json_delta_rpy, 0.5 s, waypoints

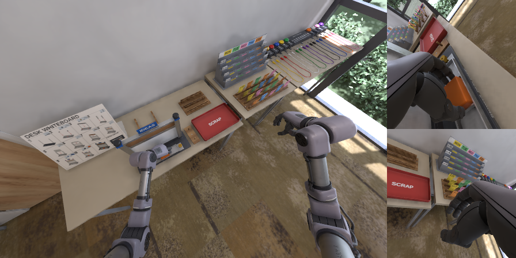R 501 -400 347, 0 0 -100, 100 0 0, 33, tips 15 23 124, 23 70 125, 5 71 125, -11 40 66, -27 37 59. L 463 196 48, 21 11 -97, -50 86 -1, 56, tips 15 -12 124, 24 -82 125, 5 -82 125, -12 -43 55, -28 -40 51. Base. Head 0 63. Camera 223 0 885, 45 0 -89, 0 -100 0

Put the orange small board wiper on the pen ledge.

{"right": {"position": {"x": -0.1, "y": -0.5, "z": 0.1}, "rotation": {"roll": 0.0, "pitch": 0.0, "yaw": -0.2}, "thumb": {"thumb_x": 0.0, "thumb_y": -0.2, "thumb_z": 0.2}, "index": {"index_x": 0.4, "index_y": 0.1, "index_z": 0.0}, "middle": {"middle_x": 0.0, "middle_y": 0.1, "middle_z": 0.0}, "ring": {"ring_x": -0.2, "ring_y": 0.0, "ring_z": 0.1}, "little": {"little_x": -0.5, "little_y": 0.8, "little_z": -0.3}}, "left": {"position": {"x": -0.1, "y": 0.1, "z": -0.6}, "rotation": {"roll": 0.4, "pitch": 0.5, "yaw": -0.5}, "grip": 0.78, "thumb": {"thumb_x": 0.1, "thumb_y": 10.1, "thumb_z": 0.1}, "index": {"index_x": 1.2, "index_y": -9.4, "index_z": 0.1}, "middle": {"middle_x": 0.0, "middle_y": -9.4, "middle_z": 0.0}, "ring": {"ring_x": 0.0, "ring_y": 2.0, "ring_z": 6.1}, "little": {"little_x": 0.5, "little_y": 1.5, "little_z": 4.5}}, "base": {"forward": 0.3, "left": -0.5, "turn_left": 0.0}}
